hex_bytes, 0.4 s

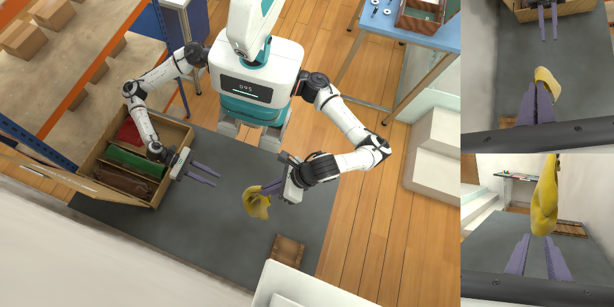R -79 1015 337, 89 28 -37, -39 0 -92, 29. L 96 863 247, -49 87 2, 28 14 95, 3. Base. Camera 1983, -2 91 41, 100 2 0

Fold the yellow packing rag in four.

800800800800800800C55800800800800800800FFF800800800
